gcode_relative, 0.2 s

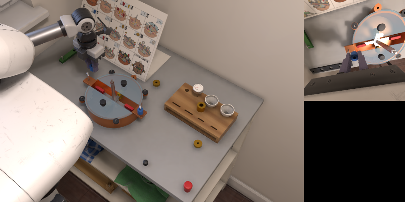R 610 221 972, 0 0 -100, -1 -100 0, 21. Base. Camera 10 -496 1949, 49 36 -80, 59 -80 1

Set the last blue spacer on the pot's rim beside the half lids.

G91 G1 X-6.7 Y17.7 Z-9.8 A0.0 B0.0 C0.0 S0.0
